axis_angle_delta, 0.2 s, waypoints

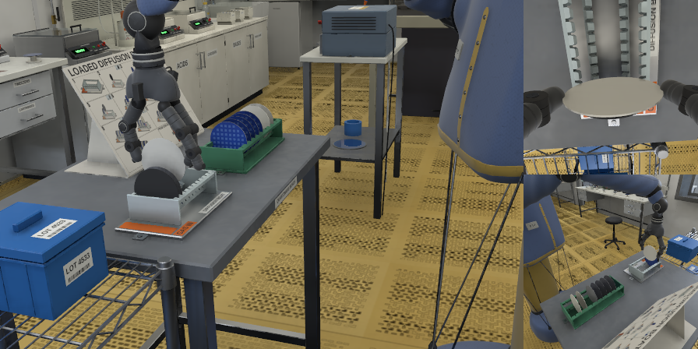R 831 227 135, -1 -1 -100, -88 48 1, 116, tips 0 -58 177, 15 59 179, -15 103 172. Base. Camera 629 1397 505, 0 -94 -34, -100 1 -4

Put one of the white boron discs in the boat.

position: 0.2 0.4 -2.0; rotation: 0.50 -0.86 -0.06 0.7; gripper: 10.1; thumb: 0.0 0.4 0.0; index: 0.0 -0.7 0.0; middle: 0.0 0.0 0.0
base: 0.0 0.0 0.0
